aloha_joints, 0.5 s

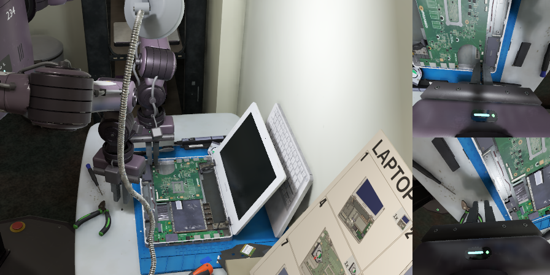R joints 97 7 -121 105 -60 -1 102, 359 1 40, 0 0 -100, 100 -9 0, 13. L joints 84 45 -110 113 -69 -14 86, 385 171 29, 1 0 -100, -94 -35 -1, 4. Torso joints 560. Base. Camera 718 -893 916, -14 79 -59, 98 21 4
[1.467, 0.789, -1.917, 1.972, -1.203, -0.236, 1.506, 0.03, 1.688, 0.118, -2.104, 1.837, -1.044, -0.018, 1.772, 0.12, 0.560, 0.000, 0.000, 0.000]

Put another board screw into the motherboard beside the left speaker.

[1.459, 0.787, -1.920, 1.963, -1.194, -0.242, 1.499, 0.03, 1.688, 0.118, -2.104, 1.837, -1.044, -0.018, 1.772, 0.12, 0.560, 0.000, 0.000, 0.000]
